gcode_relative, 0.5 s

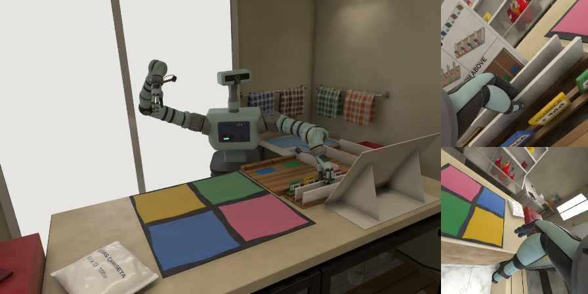R 441 -332 348, 0 0 -100, 100 0 0, 81, tips 13 -10 103, 18 89 104, 3 90 105. L 632 396 46, 0 0 -100, -86 -50 0, 4, tips 12 -31 105, 18 -48 106, 3 -48 106. Base. Camera 1800 81 589, -95 -9 -31, -8 100 -5

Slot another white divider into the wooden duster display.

T2 G91 G1 X-0.3 Y-0.1 Z26.3 A0.0 B0.0 C0.0 S0.0
T2 M100 (index) 0.1 1.4 0.4
